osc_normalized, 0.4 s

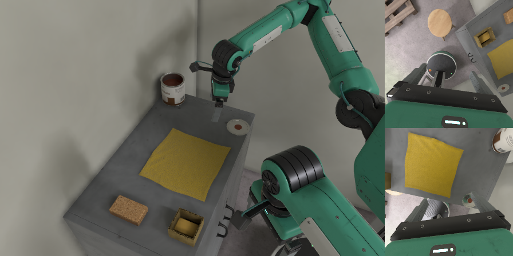R 393 -540 1125, 10 -8 -99, -36 -93 4, 110. L 498 -53 1215, 0 0 -100, 0 -100 0, 110. Camera 740 137 1794, -26 -65 -72, -93 36 1

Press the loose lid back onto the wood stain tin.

[-0.403, -0.171, -0.297, -0.074, -0.134, -0.427, -1.00, -0.007, -0.013, 0.001, 0.000, 0.000, -0.001, -1.00]
